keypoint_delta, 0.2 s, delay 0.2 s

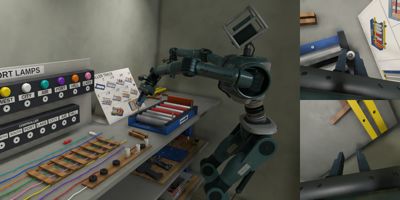R 202 394 2192, 0 100 0, -56 0 83, 30. L -48 433 1473, -45 86 -26, -49 0 87, 18. Base. Camera 1365, 1 27 96, 100 -4 0

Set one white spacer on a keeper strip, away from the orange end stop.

R500500500 L500513500505499490495500508 B500500500
